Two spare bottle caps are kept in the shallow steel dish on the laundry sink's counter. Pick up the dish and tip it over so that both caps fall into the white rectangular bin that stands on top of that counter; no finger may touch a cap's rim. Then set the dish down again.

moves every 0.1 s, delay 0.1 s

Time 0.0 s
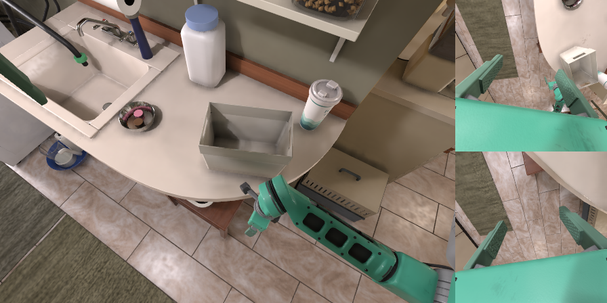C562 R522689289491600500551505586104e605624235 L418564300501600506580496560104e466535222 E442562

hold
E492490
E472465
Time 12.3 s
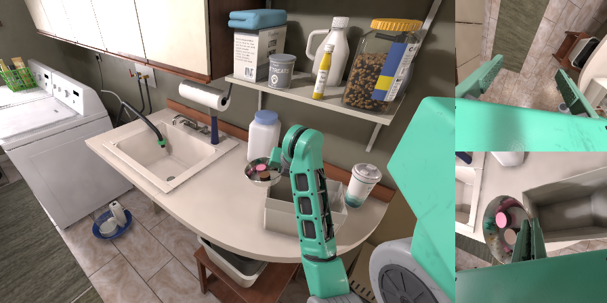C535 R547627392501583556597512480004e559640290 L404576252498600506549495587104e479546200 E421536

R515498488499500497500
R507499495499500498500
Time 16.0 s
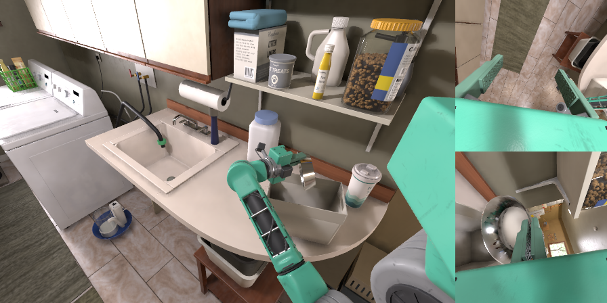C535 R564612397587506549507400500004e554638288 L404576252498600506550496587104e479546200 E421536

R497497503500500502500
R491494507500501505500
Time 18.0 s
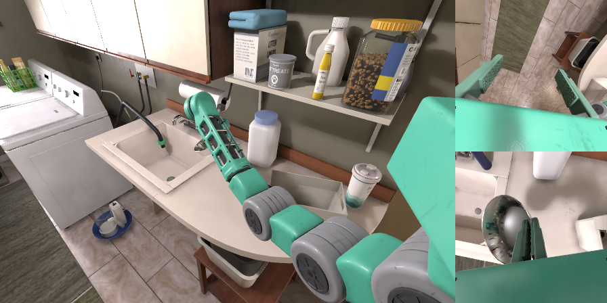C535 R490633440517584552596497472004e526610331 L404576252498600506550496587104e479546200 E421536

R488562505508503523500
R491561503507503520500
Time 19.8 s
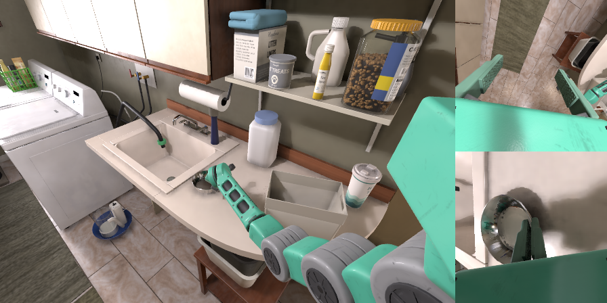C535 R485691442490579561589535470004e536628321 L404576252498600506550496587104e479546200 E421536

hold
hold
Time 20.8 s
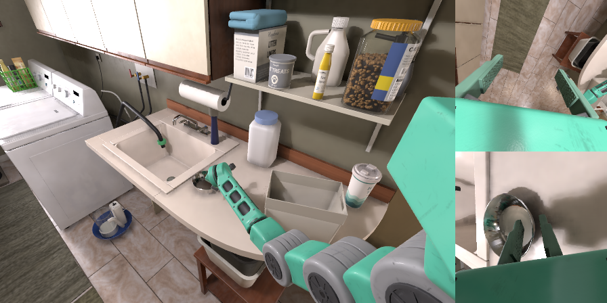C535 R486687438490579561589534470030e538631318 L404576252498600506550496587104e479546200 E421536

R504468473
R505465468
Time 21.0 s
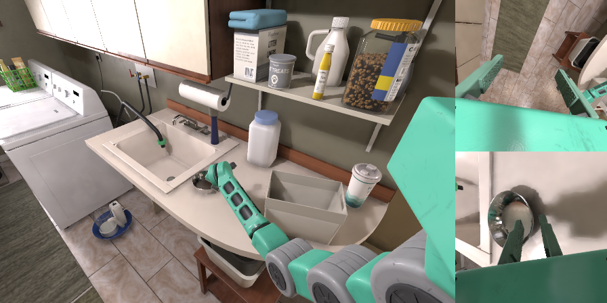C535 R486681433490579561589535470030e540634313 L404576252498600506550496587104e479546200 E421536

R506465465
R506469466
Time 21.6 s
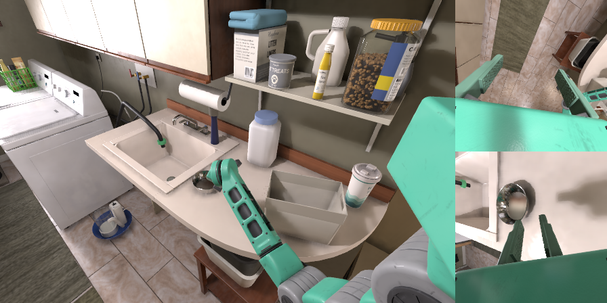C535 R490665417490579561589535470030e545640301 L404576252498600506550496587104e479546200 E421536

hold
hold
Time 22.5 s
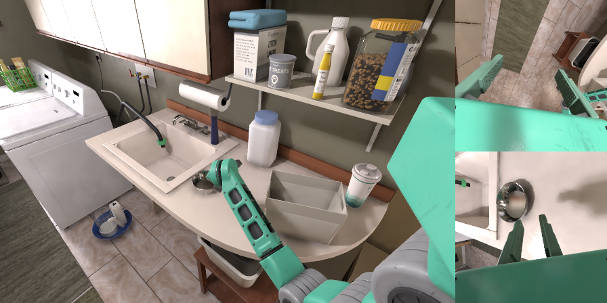C535 R490665416490579561589534470030e545640300 L404576252498600506550496587104e479546200 E421536

done
